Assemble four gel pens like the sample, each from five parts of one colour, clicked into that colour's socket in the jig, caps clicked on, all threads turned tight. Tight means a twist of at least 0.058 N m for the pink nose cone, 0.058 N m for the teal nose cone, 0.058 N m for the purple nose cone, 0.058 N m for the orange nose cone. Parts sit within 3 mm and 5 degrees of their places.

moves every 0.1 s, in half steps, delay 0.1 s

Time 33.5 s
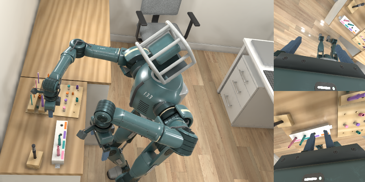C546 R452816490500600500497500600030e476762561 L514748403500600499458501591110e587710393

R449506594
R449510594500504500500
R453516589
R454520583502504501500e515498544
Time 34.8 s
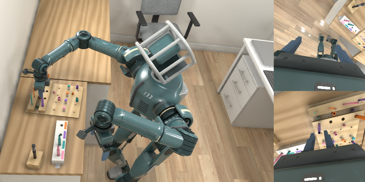C546 R434823524500600500501500600030e481764582 L514748403500600499458501591110e587710393

R500560500
R502576501
R500572500
R500548500
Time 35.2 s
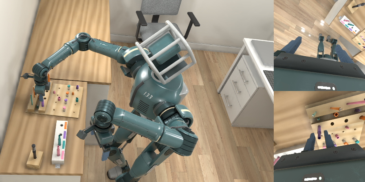C546 R434831524500600500501500600030e481768581 L514748403500600499458501591110e587710393

R500522500
hold
R501502498
R500500500498500501470
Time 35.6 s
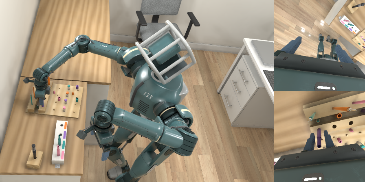C546 R434839524500600500501500600030e481770580 L514748403500600499458501591110e587710393

R500500500
R500500500500500500500
R500500500
hold
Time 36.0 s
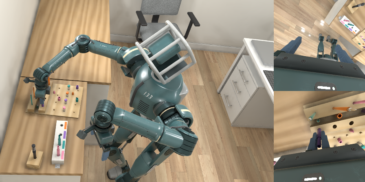C546 R434839524500600499501501600013e481770581 L514748403500600499458501591110e587710393

hold
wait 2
R500490500
R500476500
R500460500
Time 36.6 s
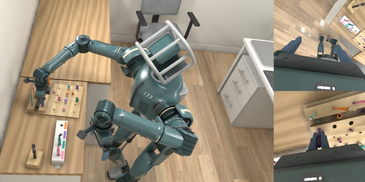C546 R434839524500600500501500600012e481770581 L514748403500600499458501591110e587710393

R503450497
R514448479
R528450458500498500500
R545462434
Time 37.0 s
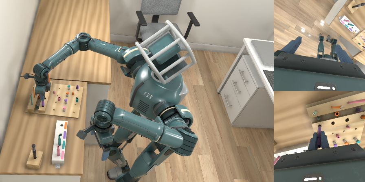C546 R435829522500600499501501600012e481767581 L514748403500600499458501591110e587710393

R558472417500496500500
R565484408
R565490408500496500500
R566498406500494500500e485494436
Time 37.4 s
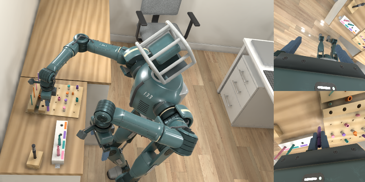C546 R446823506500600500499500600012e478765574 L514748403500600499458501591110e587710393

R566504406500494500500
R564512410500496500500
R561518413498496499500
R545524434
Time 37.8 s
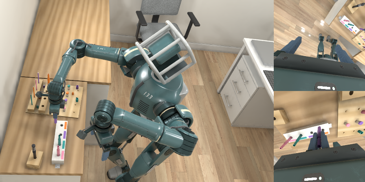C546 R460823487499600500495500600012e476765560 L514748403500600499458501591110e587710393

R527524462500498500500
R513518483
hold
hold
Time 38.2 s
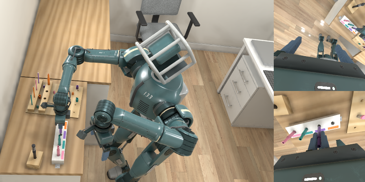C546 R467828477499600500494500600012e475767551 L514748403500600499458501591110e587710393

hold
hold
R498512501
R498522501498500499500
R498524499
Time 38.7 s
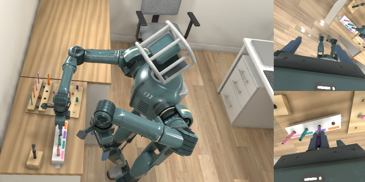C546 R467829477500600500494500600012e475768551 L514748403500600499458501591110e587710393

R500520500
R500526500
R500532500
R498532499
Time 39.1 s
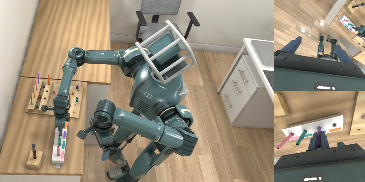C546 R467835477500600499494501600012e476770551 L514748403500600499458501591110e587710393

R500530500
R500526500
R498530499
hold
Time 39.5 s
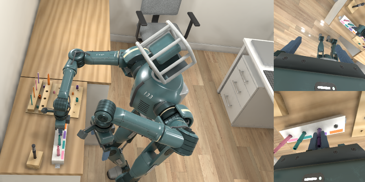C546 R467838477500600499494501600012e476772551 L515748403499600499458501591110e588710393

hold
R500504500
R500498500
hold
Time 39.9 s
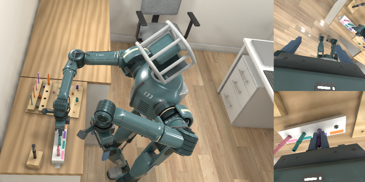C546 R467839477500600500494500600012e476773551 L514748403500600499458501591110e588710393

hold
hold
hold
R498498499500500500518
hold
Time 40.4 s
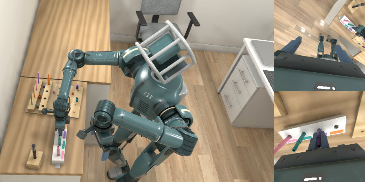C546 R467839477500600499494501600012e476773551 L514748403500600499458501591110e587710393

hold
hold
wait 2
R500486500
R500468500
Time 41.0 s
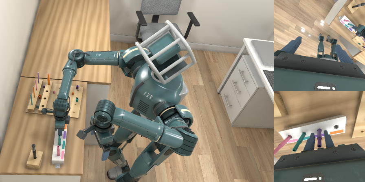C546 R467839477500600499494501600030e476773551 L514748403500600499458501591110e587710393

R500444500
R501428502
R497426510
R491436525
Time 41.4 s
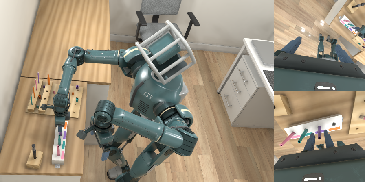C546 R467828477500600499494501600030e475768552 L514748403500600499458501591110e587710393

R481450555
R471464581500502500500
R464476598500504500500
R463482602
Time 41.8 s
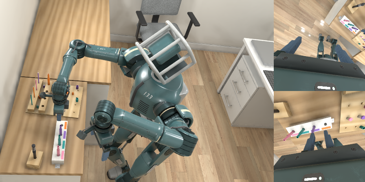C546 R463817488500600499494501600030e476763562 L514748403500600499458501591110e587710393

R463490602501502498500e523490583
R464494600
R464498600502502501500
R463500602502504501500
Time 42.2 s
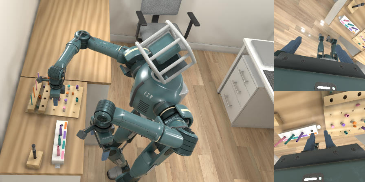C546 R455815509500600499496501600030e480761580 L514748403499600499458501591110e588710393

R463504602
R463506602
R463506602500502500500
R463508602500504500500
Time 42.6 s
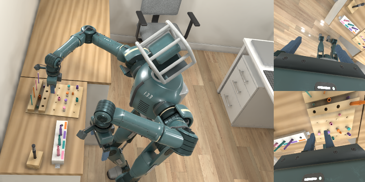C546 R448815530500600499497501600030e487762594 L514748403500600499458501591110e588710393

R463510602
R464514600502502501500
R464518598502502501500
R466520592502504501500
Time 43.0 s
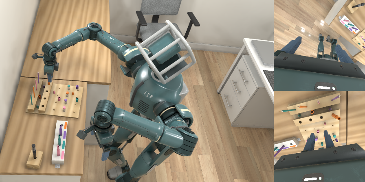C546 R440817552500600499499501600030e494763604 L514748403500600499458501591110e588710393

R474522570
R486522544
R493514519
hold
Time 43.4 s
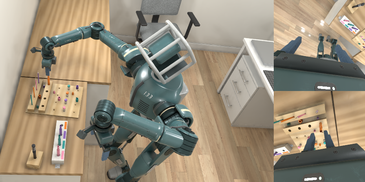C546 R435822567500600499501501600030e497764607 L514748403500600499458501591110e588710393

R500500500500500500500
hold
R500506500
R500530500
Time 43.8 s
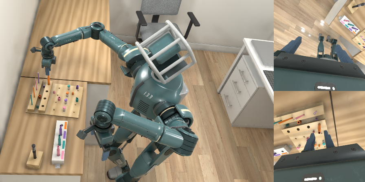C546 R434822568500600500501500600030e497764608 L514748403500600499458501591110e588710393

R501560498e497506497
R502574499
R500570500
R500548500
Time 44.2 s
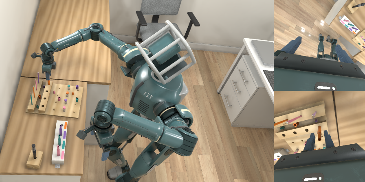C546 R434834567500600500501500600030e497765607 L514748403500600499458501591110e587710393

R500524500
hold
hold
R500500500500500500470
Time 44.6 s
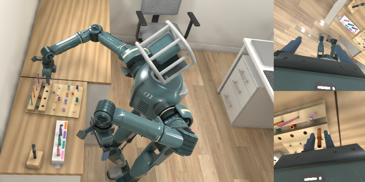C546 R434839567500600500501500600030e496767606 L514748403500600499458501591110e587710393

hold
hold
hold
hold
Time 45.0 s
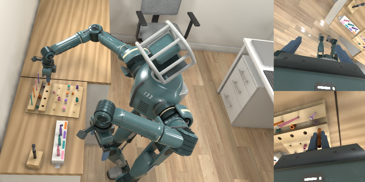C546 R434839567500600500501500600012e496767606 L514748403500600499458501591110e587710393

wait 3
R500488500
R500476500
R500462500
R501452496
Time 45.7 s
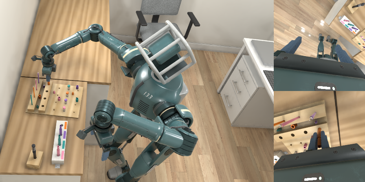C546 R434837567500600500501500600012e496767606 L514748403500600499458501591110e587710393

R508444477
R521444454
R531456426500498500500
R538468407501496498500
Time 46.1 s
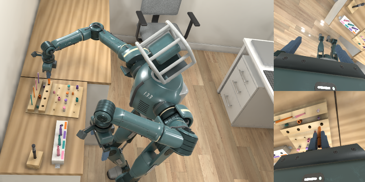C546 R436826563500600500501500600012e497764607 L514748403500600499458501591110e587710393

R543480398501496498500
R544488396e468492464
R547494393498496499500
R544498394
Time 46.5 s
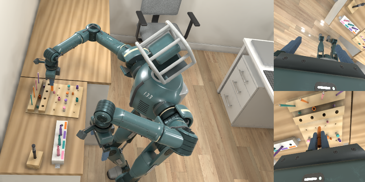C546 R445821542500600500499500600012e491763601 L514748403500600499458501591110e587710393

R544502396500496500500
R544504396
R544508396500496500500
R544512396
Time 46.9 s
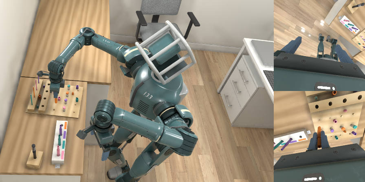C546 R454821520500600500496500600012e484764588 L514748403500600499458501591110e587710393

R543516398498498499500e471504424
R539520403498498499500
R531524428
R519526453500498500500
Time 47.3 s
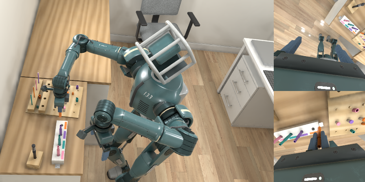C546 R463824499500600500495500600012e478765572 L514748403500600499458501591110e587710393

R508516479
R504506495
hold
hold
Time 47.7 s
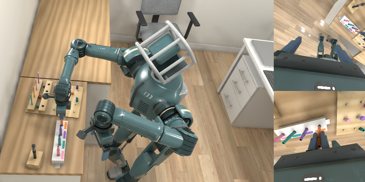C546 R466828493500600500494500600012e476767566 L514748403500600499458501591110e587710393

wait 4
R499500502
hold
hold
hold
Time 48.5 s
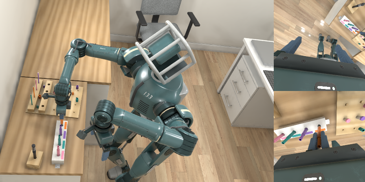C546 R466828493500600500494500600012e476767566 L514748403500600499458501591110e587710393

R501512498
R499522498498500499500
R499526498
R498522499
R500526500
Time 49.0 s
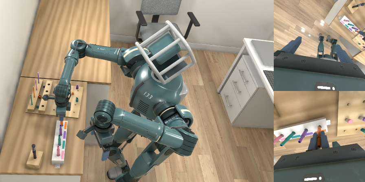C546 R466831493500600499494501600012e477769566 L514748403500600499458501591110e587710393

R500532500
R500532500
R500530500
R500526500
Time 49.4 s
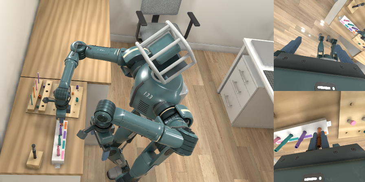C546 R466837493500600499494501600012e477771566 L514748403499600499458501591110e587710393

R500528500
R500522500
R500514500
R500504500
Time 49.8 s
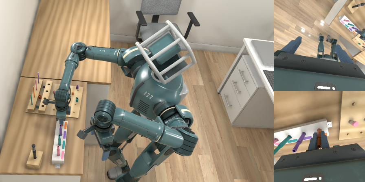C546 R466839493500600500494501600012e477772566 L514748403499600499458501591110e587710393

R500498500
hold
hold
hold
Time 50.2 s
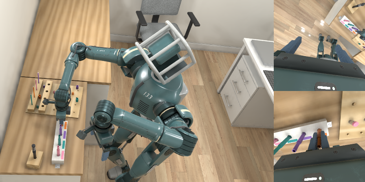C546 R466839493500600499494501600012e477772566 L514748403500600499458501591110e587710393

hold
R500498500500500500518
hold
hold
hold
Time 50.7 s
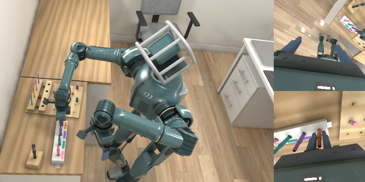C546 R466839493500600499494501600023e477772566 L514748403500600499458501591110e587710393

R500500500
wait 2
R500486500
R500468500
R500444500
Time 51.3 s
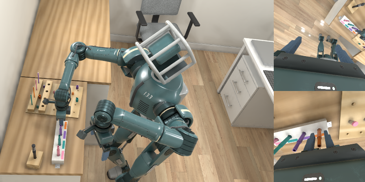C546 R466839493500600499494501600030e477772566 L514748403500600499458501591110e587710393

R500430500500500500504
R498432508
R497448520
R489474547500502500500
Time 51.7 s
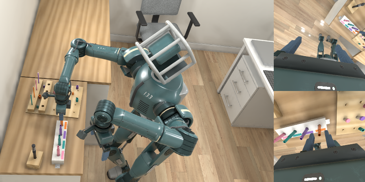C546 R466825493500600499494501600034e477766567 L514748403500600499458501591110e587710393

R482498574500504500500
R479518592
R479530596502504501500e530500579
R479538596502504501500
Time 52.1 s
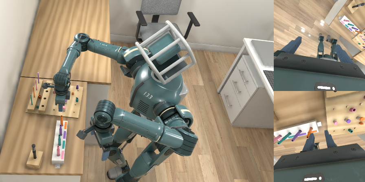C546 R462823507500600499496501600034e480765580 L514748403500600499458501591110e587710393

R478542594500504500500
R479546592501504498500
R479550590501504498500
R482554586502504501500
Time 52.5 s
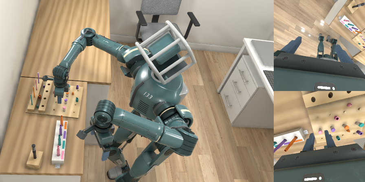C546 R458832526500600499498501600034e487767595 L514748403500600499458501591110e587710393

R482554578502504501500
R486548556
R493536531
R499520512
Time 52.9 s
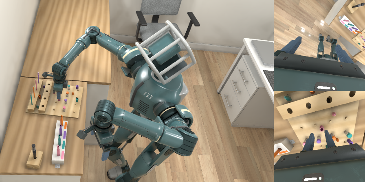C546 R454843542500600500501500600034e493769603 L514748403500600499458501591110e587710393

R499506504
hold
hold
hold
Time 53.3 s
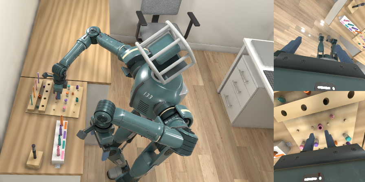C546 R454845544500600500501500600034e494770603 L514748403500600499458501591110e587710393

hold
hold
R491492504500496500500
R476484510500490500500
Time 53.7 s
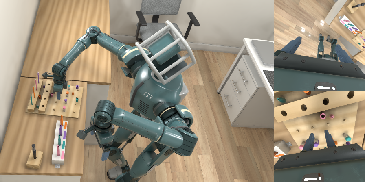C546 R454845544500600500501500600034e494770603 L514748403500600499458501591110e587710393

R455486519500480500500
R443496526498472499500
R450508523500476500500
R467516516500484500500
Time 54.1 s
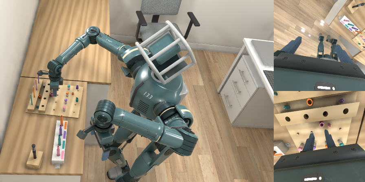C546 R446843547501600500488500599034e493769602 L514748403500600499458501591110e587710393

R484514506499492502500
R495506503
hold
hold
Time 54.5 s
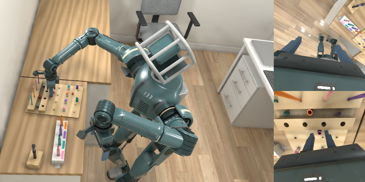C546 R441845550500600499480501598034e492770601 L514748403500600499458501591110e587710393

R500502500500512500486
R502502499500524500500
R502504499500528500500
R502504499500528500500
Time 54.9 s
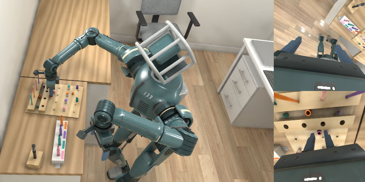C546 R442846550500600499489500599025e492770601 L514748403500600499458501591110e587710393

R502504501500528500500
R504504499500530500500e497496497
R504504499500530500500
R502506499500526500500
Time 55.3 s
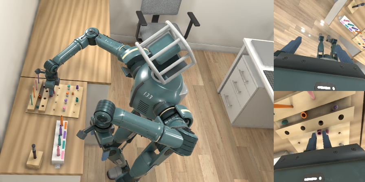C546 R442846550500600500510500600020e492770601 L514748403500600499458501591110e587710393

R502514501500516500500
R500522500
R500522500
R500514500
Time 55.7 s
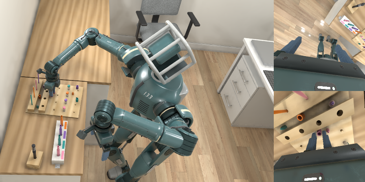C546 R443849549500600500522500598020e492771601 L514748403500600499458501591110e587710393

hold
hold
R499500502500500500480
hold
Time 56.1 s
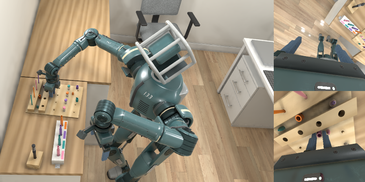C546 R443851549500600500522500598020e492772600 L514748403500600499458501591110e587710393

hold
hold
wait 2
R500490500
R500476500
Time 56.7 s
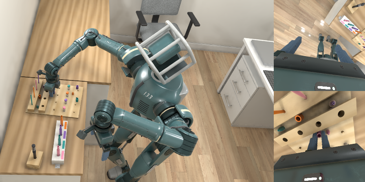C546 R443851550500600500522500598014e492772600 L514748403500600499458501591110e587710393

R500460500
R501450496
R506436479501498498500
R510430457501496498500
